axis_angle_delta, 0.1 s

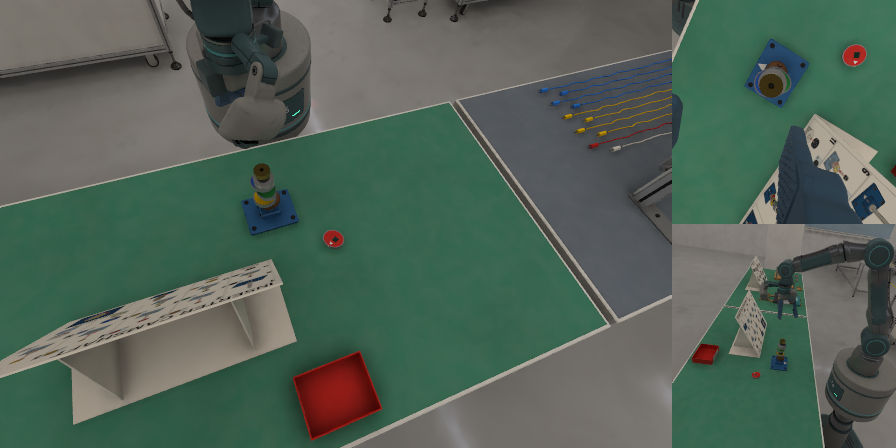R 450 -244 319, 0 0 -100, 100 -5 0, 70. Base. Camera 828 -401 746, -33 34 -88, 62 78 7

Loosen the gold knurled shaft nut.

position: -0.9 -0.3 -2.3; rotation: 0.00 0.00 -1.00 28.5
base: 0.0 0.0 0.0
